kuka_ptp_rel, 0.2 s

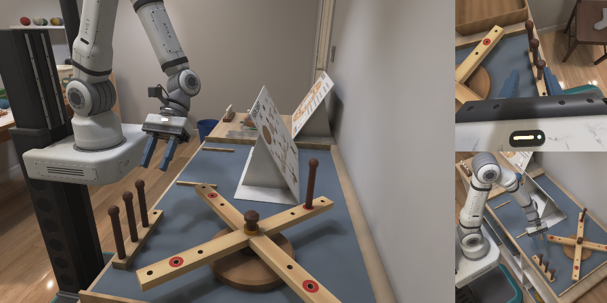R joints 11 17 139 -70 50 -32, 363 -223 186, -12 -71 -70, -99 17 0, 42. Torso joints 522. Base. Camera 663 -793 480, -20 90 -39, 98 21 -1

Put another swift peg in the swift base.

PTP_REL {A1 1.01, A2 2.15, A3 2.28, A4 -4.10, A5 -1.40, A6 5.06}
